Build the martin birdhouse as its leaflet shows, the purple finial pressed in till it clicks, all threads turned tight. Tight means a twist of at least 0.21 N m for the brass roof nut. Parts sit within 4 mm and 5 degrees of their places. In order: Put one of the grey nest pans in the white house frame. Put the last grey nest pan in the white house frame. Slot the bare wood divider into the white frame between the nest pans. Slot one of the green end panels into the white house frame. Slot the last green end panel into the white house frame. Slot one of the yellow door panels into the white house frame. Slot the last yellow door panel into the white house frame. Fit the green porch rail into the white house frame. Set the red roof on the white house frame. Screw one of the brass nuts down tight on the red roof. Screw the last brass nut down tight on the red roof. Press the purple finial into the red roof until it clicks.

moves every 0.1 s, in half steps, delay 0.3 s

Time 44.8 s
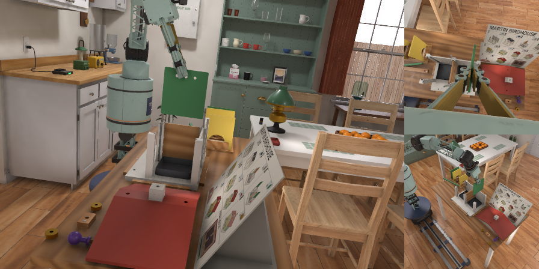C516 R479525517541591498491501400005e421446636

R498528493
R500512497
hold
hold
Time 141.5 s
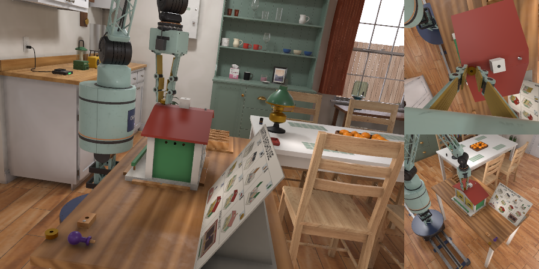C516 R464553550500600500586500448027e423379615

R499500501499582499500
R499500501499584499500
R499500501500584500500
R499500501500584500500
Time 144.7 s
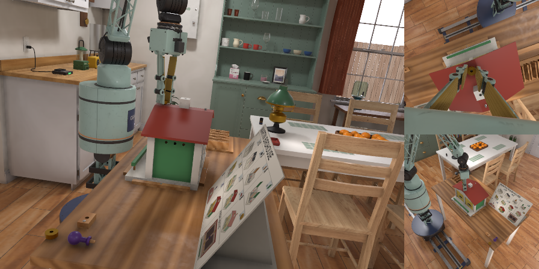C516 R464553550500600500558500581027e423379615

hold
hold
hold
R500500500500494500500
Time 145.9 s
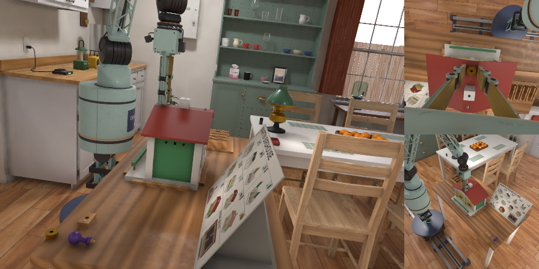C516 R464553550500600500506500600039e423379615

R500500500499418501500
R500500500499416501500
R501500501501416501500
R500500500501416501500
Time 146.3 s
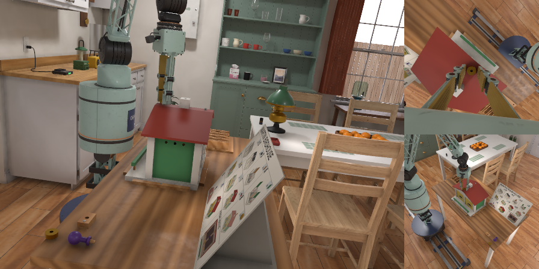C516 R464553550501600500448501585039e423379615

R500502500500418500500
R500500500500418500500
R500498500500418500500
R500500500500416500500
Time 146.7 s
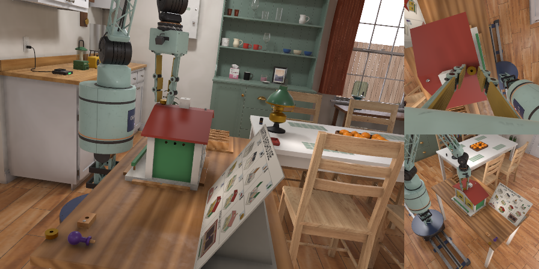C516 R464553550500600500408500540039e423379615

R499500501500416500500
R500500500500418500500
R501500499500418500500
R499500499500416500500
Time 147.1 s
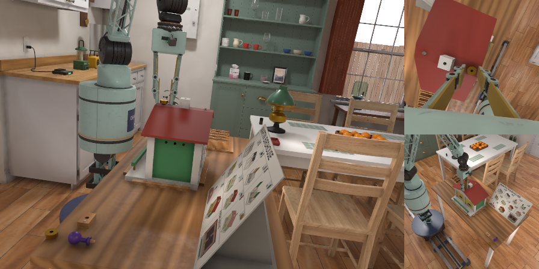C516 R464553550500600500402500481039e423379615

R499500499500416500500
R500500500500418500500
R500500500500418500500
R500500500499418501500
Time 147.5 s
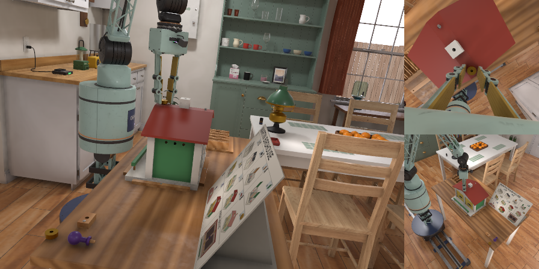C516 R464553550500600500430500429039e423379615

R500500500499418501500
R501500501500416500500
R500500500500416500500
R499500499500416500500
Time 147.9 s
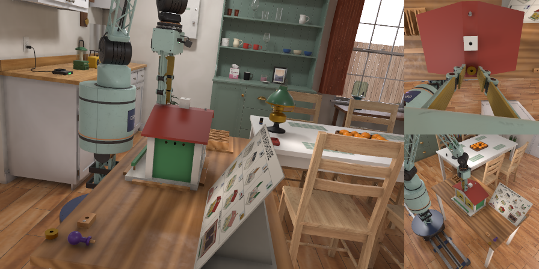C516 R464553550500600500482500402039e423379615

R500500500500418500500
R500500500500418500500
R500500500500416500500
R500500500500416500500
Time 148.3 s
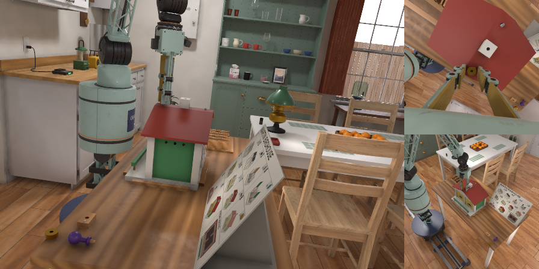C516 R464553550500600500542500409039e423379615

R500500500500418500500
R500500500500418500500
R500500500500418500500
R500500500500418500500
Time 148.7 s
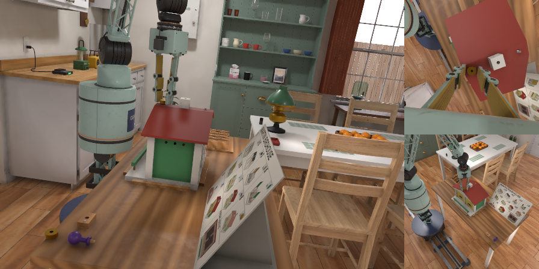C516 R464553550500600500586500449039e423379615

R500500500500438500500
R500500500500470500500
hold
R500500500500500500482
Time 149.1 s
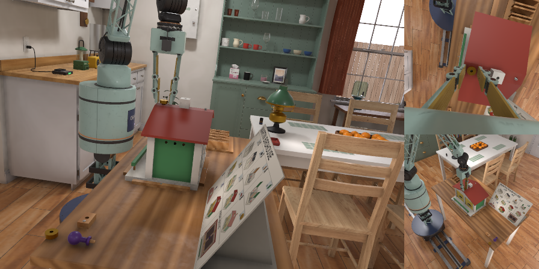C516 R464553550500600500600500505039e423379615

hold
hold
hold
hold
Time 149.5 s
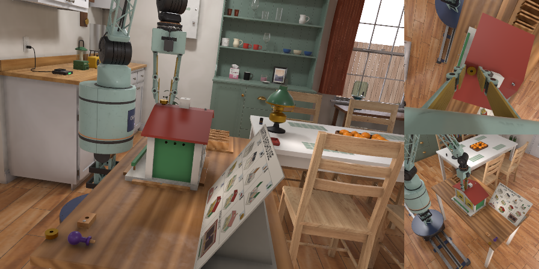C516 R464553550500600500599500512034e423379615

R500500500500522500493
R500500500500554500504
R500500500500576500500
R500500500500582500500
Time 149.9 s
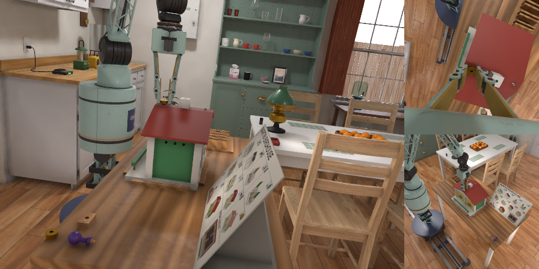C516 R464553550500600500599500511027e423379615

R500500500500584500500
R500500500500584500500
R500500500500584500500
R500500500500582500500
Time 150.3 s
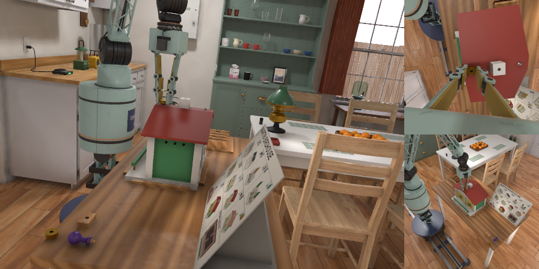C516 R464553550500600500591500459027e423379615

R500500500500582500500
R499500501500584500500
R499500501500584500500
R499500501500584500500
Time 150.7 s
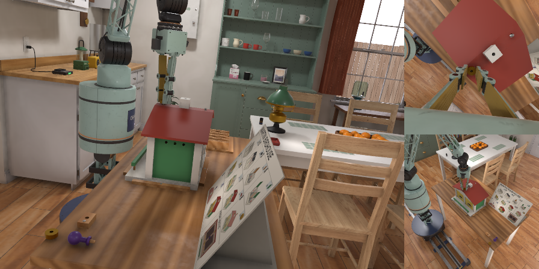C516 R464553550500600500552500414027e423379615

R499500501500582500500
R499500501500584500500
R499500501500584500500
R499500501500582500500
